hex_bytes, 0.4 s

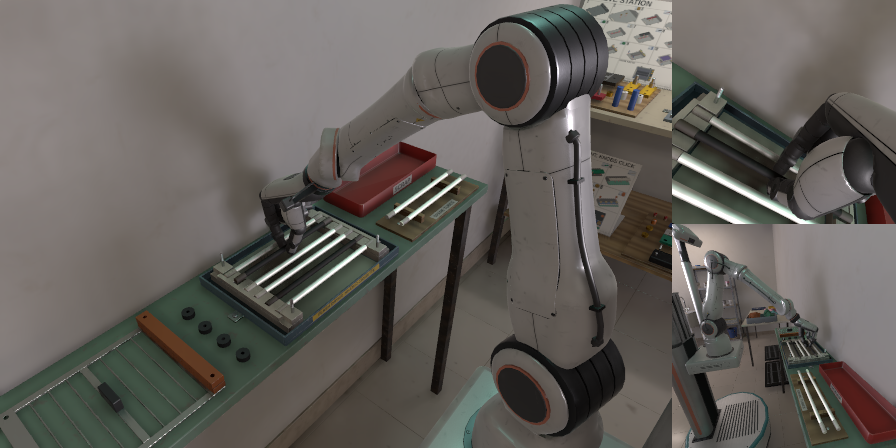R -114 662 855, -2 100 2, -71 -3 70, 0, tips 22 54 176, 24 80 178, 9 63 90, -14 59 80, -31 59 72. Base. Camera 1570, -1 58 81, 100 2 0

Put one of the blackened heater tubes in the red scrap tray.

80780A74E800800800FFF800800800800800800800800800800800800800800800800800800
